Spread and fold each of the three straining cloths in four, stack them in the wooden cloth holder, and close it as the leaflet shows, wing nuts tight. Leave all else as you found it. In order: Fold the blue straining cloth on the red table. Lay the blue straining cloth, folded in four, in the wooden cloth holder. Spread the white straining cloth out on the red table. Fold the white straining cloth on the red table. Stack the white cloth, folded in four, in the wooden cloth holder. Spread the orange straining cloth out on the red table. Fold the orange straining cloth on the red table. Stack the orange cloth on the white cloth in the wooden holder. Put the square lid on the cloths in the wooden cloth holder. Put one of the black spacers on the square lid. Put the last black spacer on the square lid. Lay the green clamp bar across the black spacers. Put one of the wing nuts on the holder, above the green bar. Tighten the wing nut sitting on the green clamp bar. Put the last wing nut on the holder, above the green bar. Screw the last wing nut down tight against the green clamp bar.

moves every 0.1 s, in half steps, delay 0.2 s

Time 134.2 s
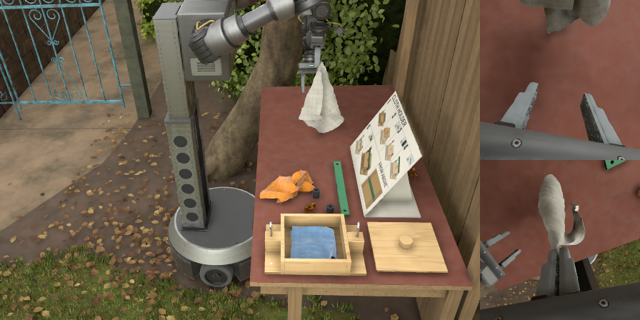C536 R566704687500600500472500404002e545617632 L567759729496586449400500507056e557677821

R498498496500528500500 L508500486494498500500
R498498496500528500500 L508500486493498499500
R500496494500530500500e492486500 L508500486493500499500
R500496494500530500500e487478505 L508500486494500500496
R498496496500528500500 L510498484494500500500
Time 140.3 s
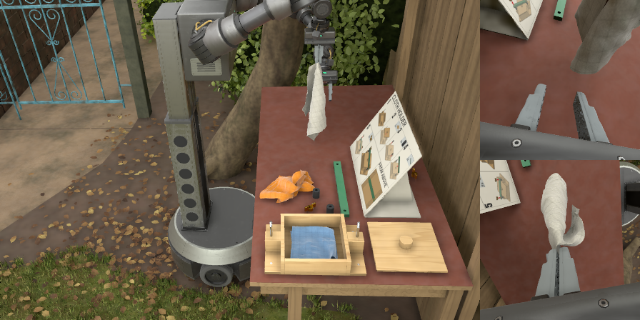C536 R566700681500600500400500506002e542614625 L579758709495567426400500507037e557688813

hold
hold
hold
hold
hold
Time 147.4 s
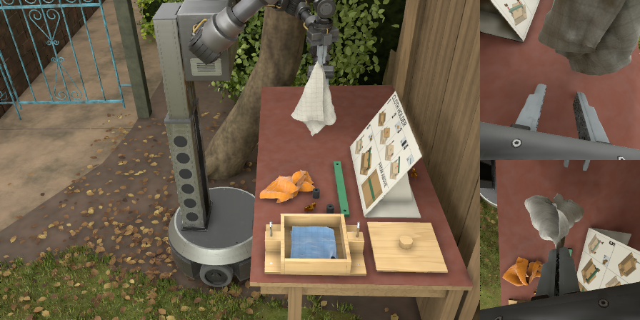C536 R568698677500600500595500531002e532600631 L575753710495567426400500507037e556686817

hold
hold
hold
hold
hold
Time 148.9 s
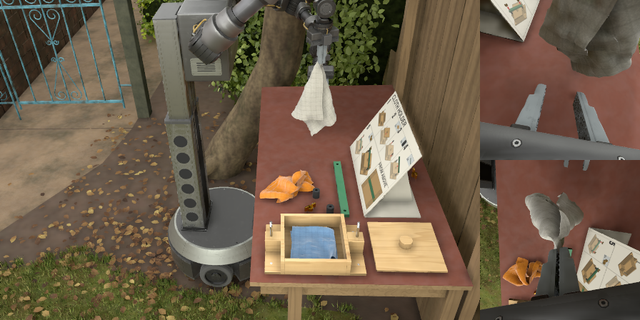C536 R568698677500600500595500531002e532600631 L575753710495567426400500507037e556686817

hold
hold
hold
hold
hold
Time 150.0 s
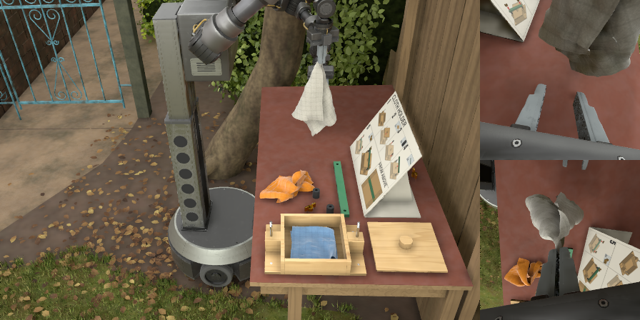C536 R568698677500600500596500528002e533600631 L575753710495567426400500507037e556686817

R500500500500522500500
R500500500500524500500
R500500500501524499500
R499500501501524499500
R499500499500524500500
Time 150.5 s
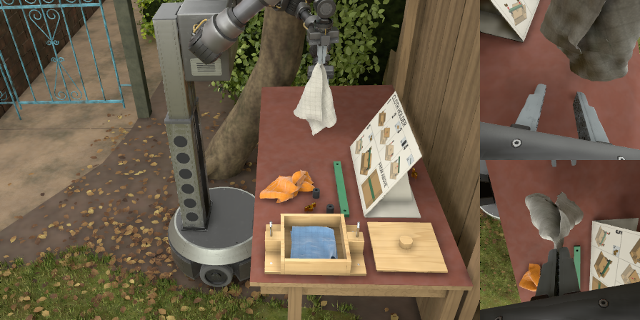C536 R568698677500600500600500508002e533601630 L575753710495567426400500507037e556686817

R499498499500524500500
R500498500500524500500e499498501
R500500500500524500500
R500500500500524500500
R500500500500524500500
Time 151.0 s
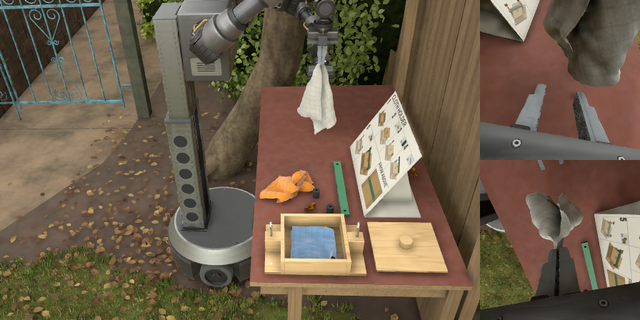C536 R568698677500600500599500486002e534602629 L575753710495567426400500507037e556686817

R500500500500524500500
R500500500500524500500
R499498501500524500500
R499498501500524500500
R500500500500522500500
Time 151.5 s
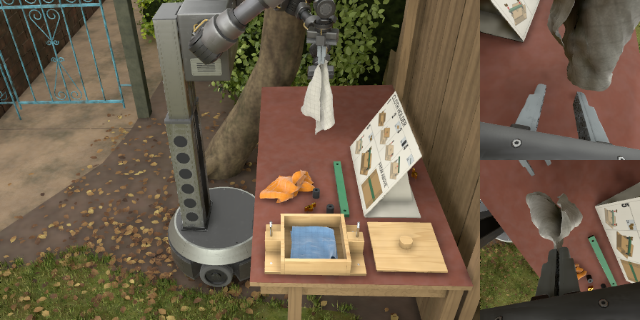C536 R568699677500600500594500465002e534602629 L575753710495567426400500507037e556686817

R500500500500522500500
R500500500500524500500
R499500499500524500500
R499500499500524500500
R500500500500524500500
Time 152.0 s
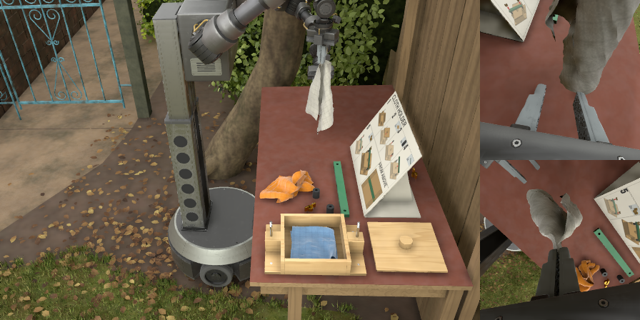C536 R568698677500600500584500446002e535603628 L575753710495567426400500507037e556686817

R500500500500524500500
R500500500500518500500
R500500500500512500500
R500500500500506500500
hold
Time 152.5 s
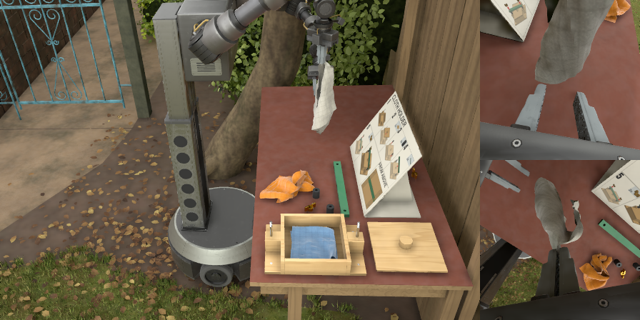C536 R568698677500600500572500430002e535605628 L575753710495567426400500507037e556686817

hold
hold
hold
hold
hold
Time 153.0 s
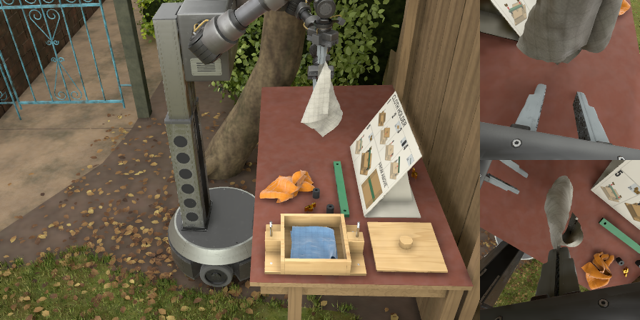C536 R568699677500600500570500428002e536605628 L575753710495567426400500507037e556686817

hold
hold
hold
hold
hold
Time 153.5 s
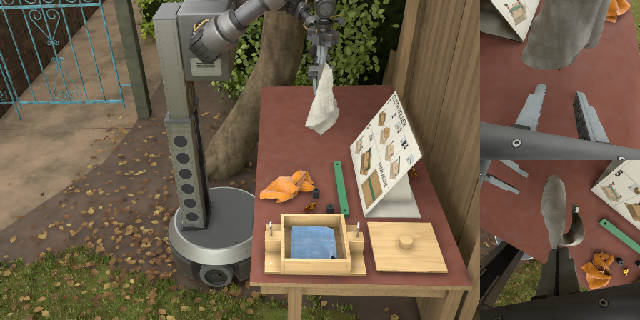C536 R568699677500600500570500428002e536605628 L575753710495567426400500507037e556686817

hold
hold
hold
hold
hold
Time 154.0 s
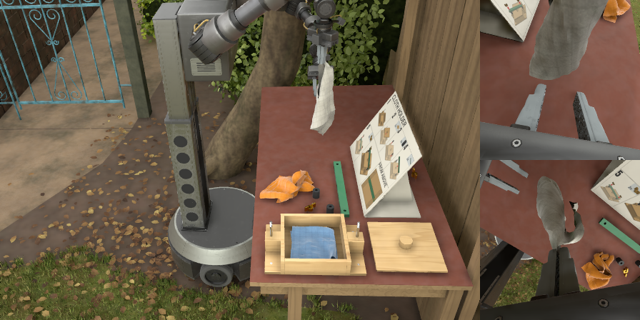C536 R568699677500600500570500428002e536605628 L575753710495567426400500507037e556686817

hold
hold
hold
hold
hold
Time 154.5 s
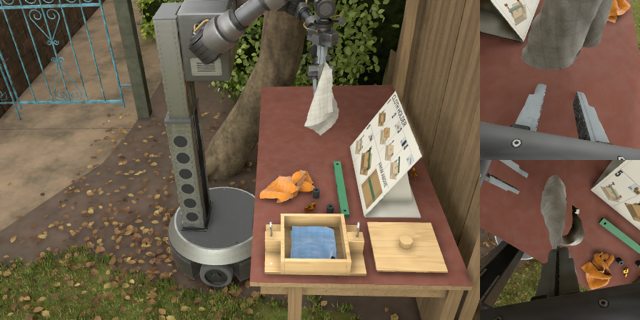C536 R568699677500600500570500428002e536605628 L575753710495567426400500507037e556686817

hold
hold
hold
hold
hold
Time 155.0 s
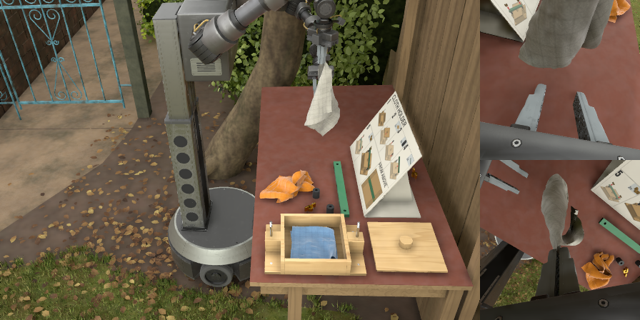C536 R568699677500600500570500428002e536605628 L575753710495567426400500507037e556686817

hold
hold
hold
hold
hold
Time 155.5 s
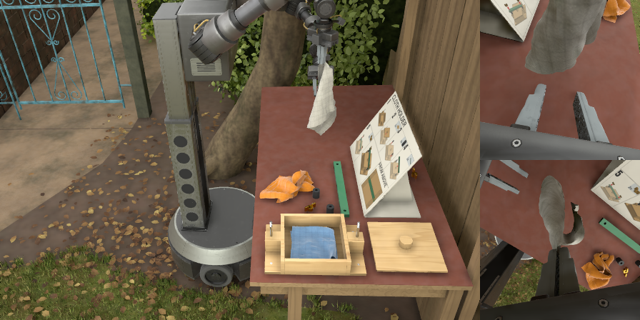C536 R568699677500600500570500428002e536605628 L575753710495567426400500507037e556686817

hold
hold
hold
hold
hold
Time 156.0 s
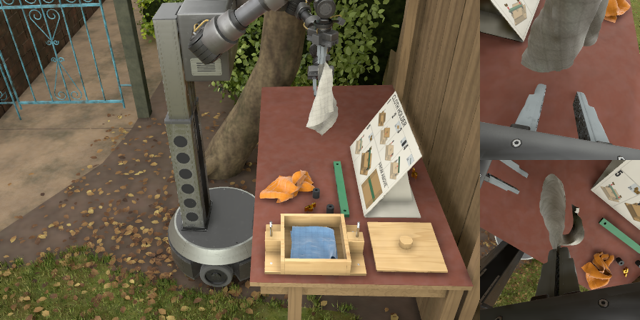C536 R568699677500600500570500428002e536605628 L575753710495567426400500507037e556686817

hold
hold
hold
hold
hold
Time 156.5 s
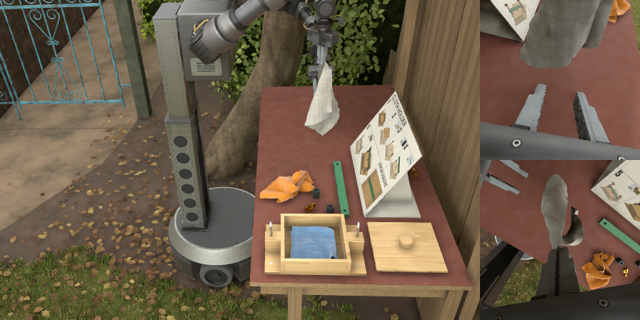C536 R568699677500600500570500428002e536605628 L575753710495567426400500507037e556686817

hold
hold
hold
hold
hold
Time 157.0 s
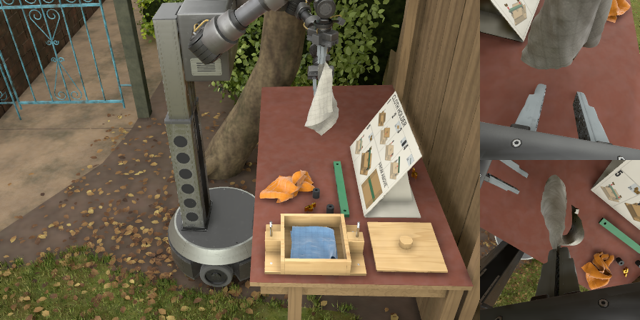C536 R568699677500600500570500428002e536605628 L575753710495567426400500507037e556686817

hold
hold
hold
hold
L501498499
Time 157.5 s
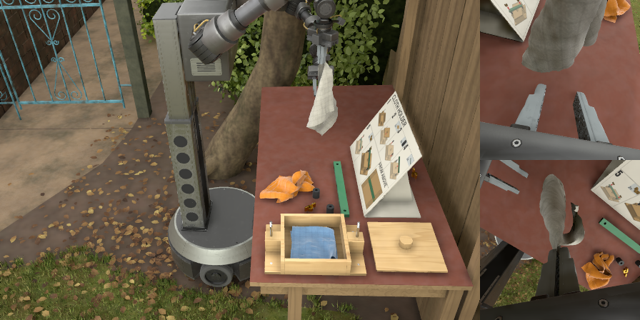C536 R568699677500600500570500428002e536605628 L575753710495567426400500507037e556686817

L513494498500504497500
R499498499 L525488497501510496497
R500498497500498500500 L532486498500512494500
R500500497500496500500 L531484496498512496500
R500500497500494500500 L527486498498512496500
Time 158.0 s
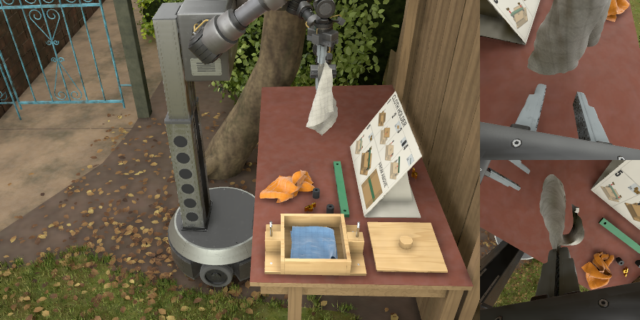C536 R568698677500600500570500429002e536605627 L578752710493567426401502511034e557685816

R499500499500494500500e496494502 L523486499500510497500
R499500499500494500500 L520490499500508497500
R499500499500494500500 L516492498499508499500
R500498497500492500500 L510494498500508500500
R500498497500490500500 L508494497500506500500
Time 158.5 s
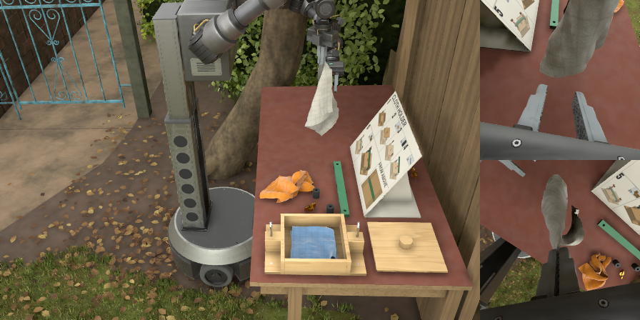C536 R568699676500600500574500432002e535604628 L585749710488567427402505520034e560681812

R500500497500488500500 L506496494499506501500
R500500497500486500500 L506496494499506501500
R500500497500484500500 L505496491500506503500
R500500497500484500500 L505496491500504503500
R500500497500482500500 L503498489500504503500
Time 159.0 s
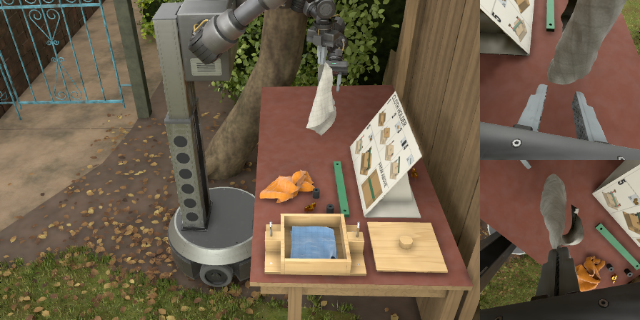C536 R568698675500600500580500441002e535604627 L587747708483566427404504526034e562679808

R499500499500480500500 L504498490499504501500
R499500499500480500500 L503498489499504501500
R499500499500482500500 L503498491500504503500
R500498497500482500500 L501498493501504501500
R498498496500480500500 L501498493
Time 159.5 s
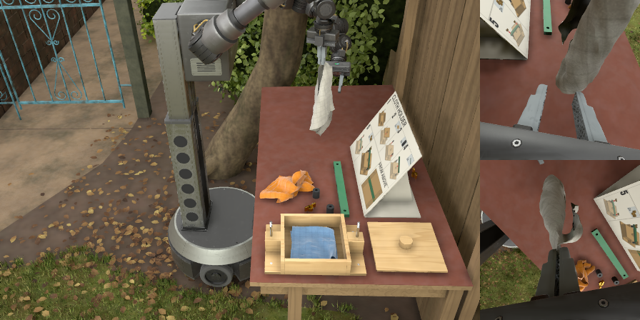C536 R568699675500600500589500455002e534603627 L588747706479565427405502530034e563679804

R500500497500482500500 L501498493500502500500
R499500499500484500500 L501498496499502501500
R499500499500486500500
R499500499500486500500
R501500499500488500500
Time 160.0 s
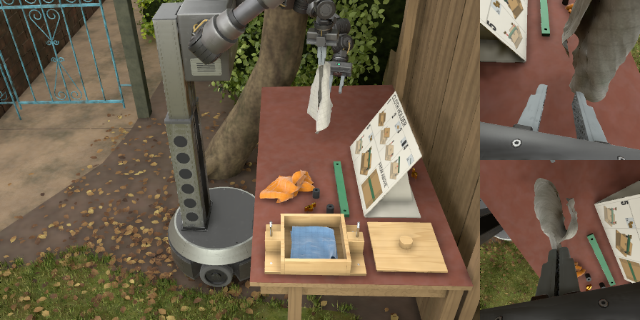C536 R568698674500600500595500469002e534603627 L588747704476565428405501532034e564678801

R500498500500488500500
R499498499500488500500
R499500499500488500500
R499500499500488500500
R500500500500488500500
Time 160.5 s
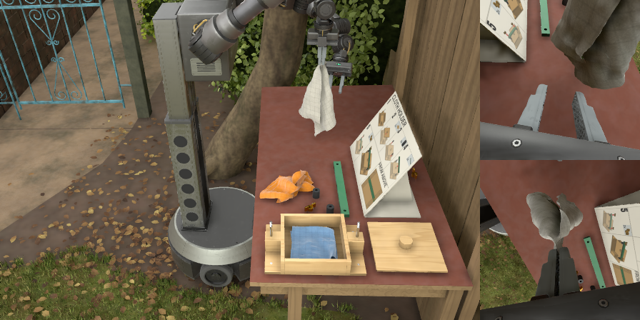C536 R568698674500600500598500480002e533602627 L588747704476565428405501532034e564678801

R500500500500488500500e496494502
R500500500500490500500
R499498499500490500500
R499498499500490500500
R500500497500490500500 L499500499
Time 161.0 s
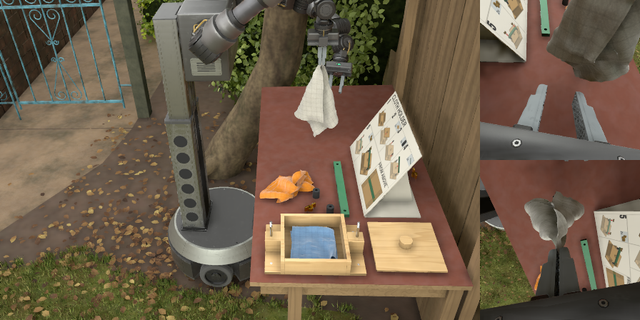C536 R568699674500600500600500490002e533601628 L588747704476565428405501532034e564678801

R500500497500490500500
R500500500500490500500
R499500501500492500500
hold
hold
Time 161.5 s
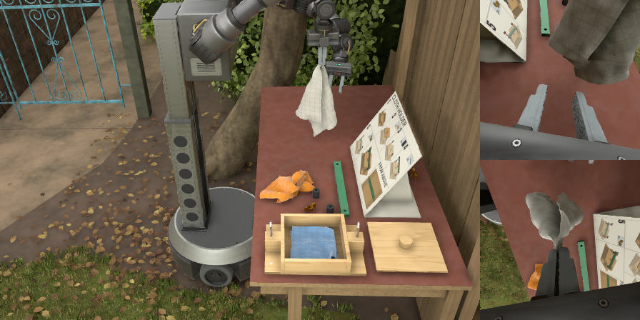C536 R568698673500600500600500499002e533601627 L588747704476565428405501532034e564678801

hold
L500500500
hold
hold
hold
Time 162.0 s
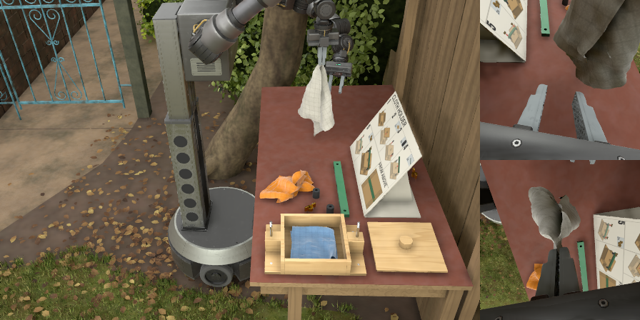C536 R568698674500600500600500500002e533601628 L588747704476565428405501532034e564678801

hold
hold
hold
hold
hold
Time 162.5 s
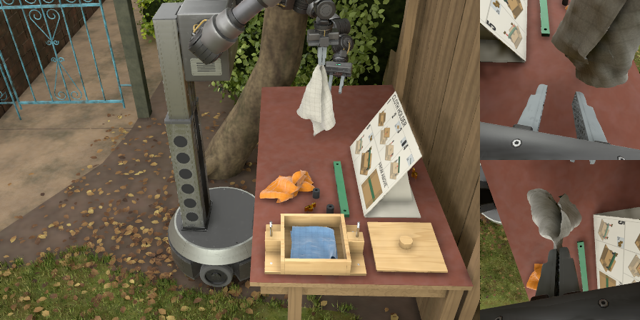C536 R568698674500600500600500500002e533601628 L588747704476565428405501532034e564678801

hold
hold
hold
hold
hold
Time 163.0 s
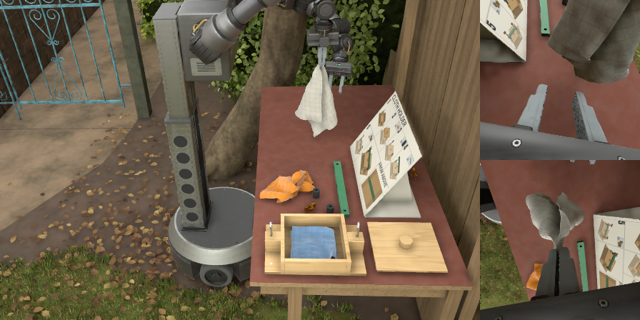C536 R568698674500600500600500500002e533601628 L588747704476565428405501532034e564678801

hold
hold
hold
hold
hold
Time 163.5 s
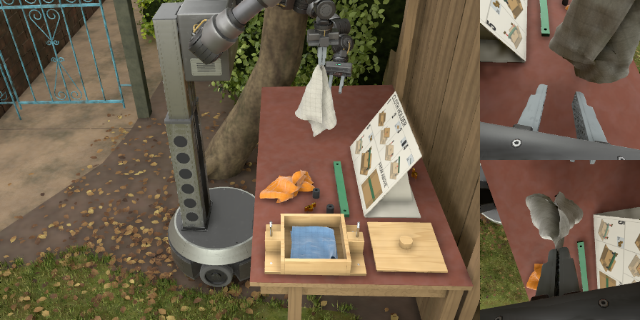C536 R568698674500600500600500500002e533601628 L588747704476565428405501532034e564678801

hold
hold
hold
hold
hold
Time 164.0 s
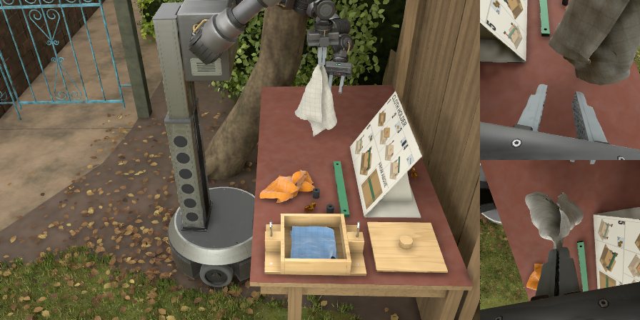C536 R568698674500600500600500500002e533601628 L588747704476565428405501532034e564678801

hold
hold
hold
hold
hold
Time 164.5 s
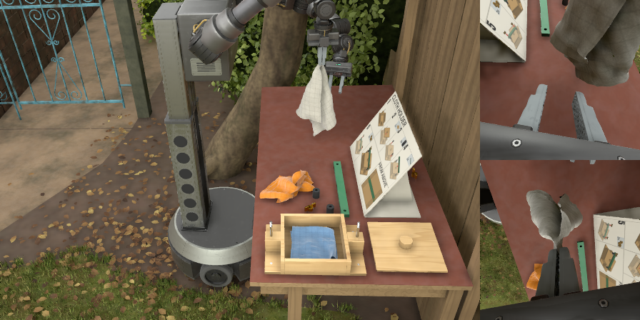C536 R568698674500600500600500500002e533601628 L588747704476565428405501532034e564678801

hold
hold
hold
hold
L491502497501496501500e496496507
L482502496501490501503
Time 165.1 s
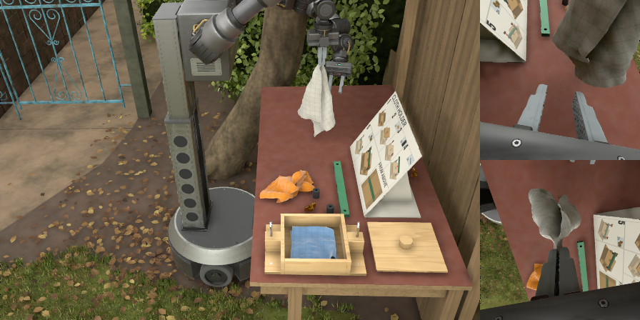C536 R568698674500600500600500500002e533601628 L588747704476565428405501532034e564678801

L472504495503486500500
L466504492503484500505
L463506492503482503500
L462506491503480503500
L463506492501480501500
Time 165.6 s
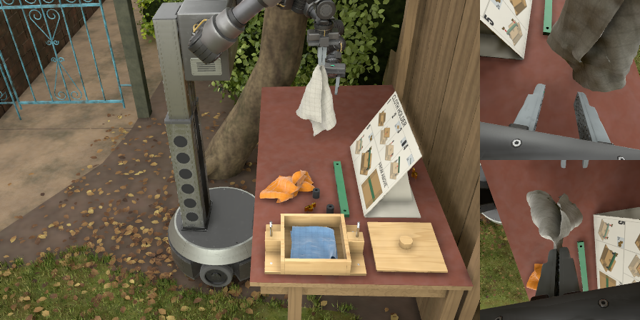C536 R568698674500600500600500500002e533601628 L582748703484566427402500522039e563680805

L463506492500482503503
L472504492500486503500
L480502495501490501500
L490500499500494500500
hold
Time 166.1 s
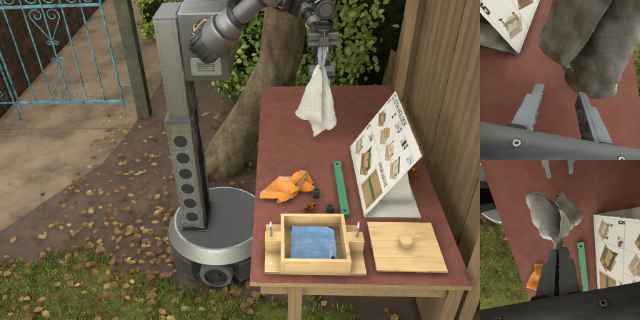C536 R568698674500600500600500500002e533601628 L573749701494567426400497506042e560685810

hold
hold
hold
L499500499
L500502497
hold
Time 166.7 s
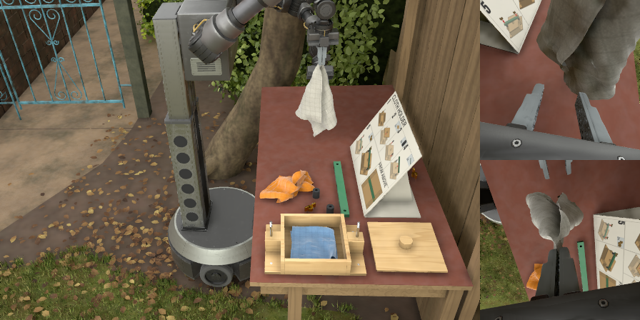C536 R568698674500600500600500500002e533601628 L573749701495567426400497504042e559686811

hold
hold
hold
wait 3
L497500494500492500500
L494500489500482497500
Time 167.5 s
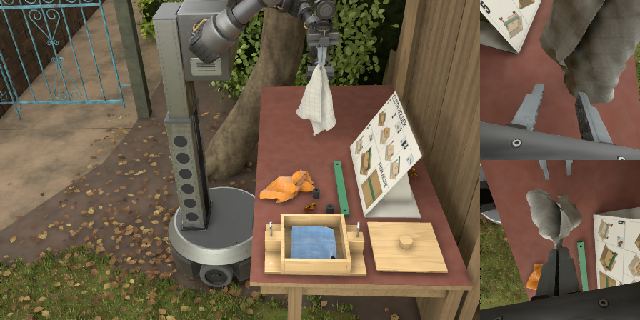C536 R568698674500600500600500500002e533601628 L573749701495567426400497504042e559686810

L491502483500474497500e496516499
L491502480497470497497e496520496
L491504478494472497500
L491504478494476497500
L495504476497484497500
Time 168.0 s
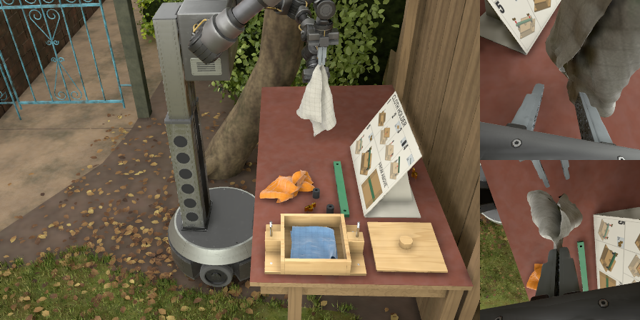C536 R568699674500600500600500500002e533601628 L571750697511566426401499485040e559689810

L498504476499492499500
L501504476
L501504476
L502504474
L504504476
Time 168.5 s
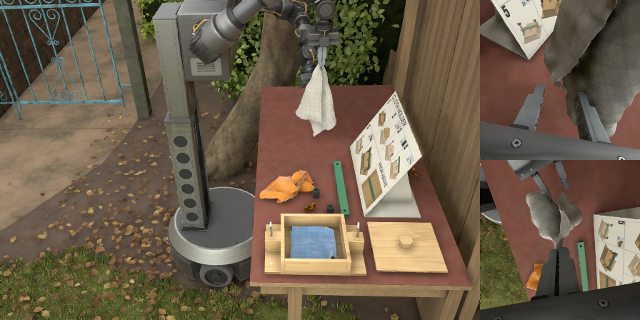C536 R568698674500600500600500500002e533601628 L570751691519564426403500476039e558694806

L506506476
L508506474
L507504479
L505504486
hold
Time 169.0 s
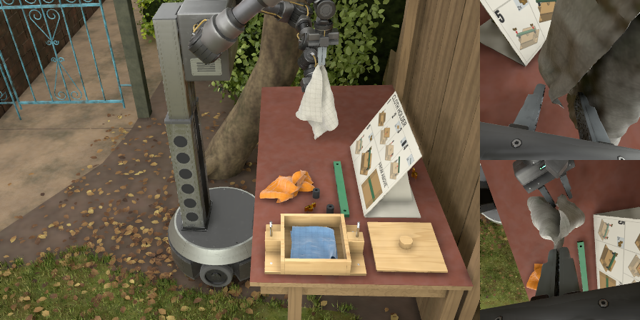C536 R568698674500600500600500500002e533601628 L572752684519564426403500476039e560696799

hold
L500498500
hold
hold
hold
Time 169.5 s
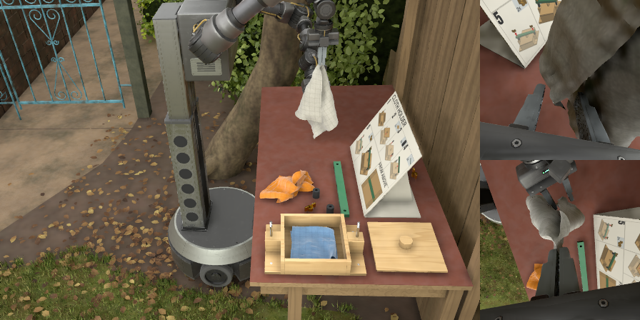C536 R568698674500600500600500500002e533601628 L572753683519564426403500476039e560696797

hold
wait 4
L504504496
L511506491500500500497
L512508490
L512506490e505494486
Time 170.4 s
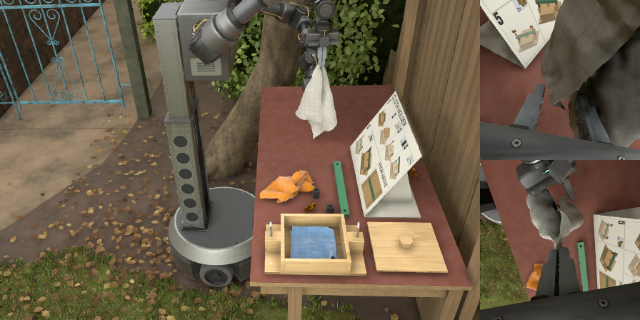C536 R568698674500600500600500500002e533601628 L573753683519564426403500476039e560697797

L508504494e504494493
hold
hold
L499500501500500500490
L500500500500500500490
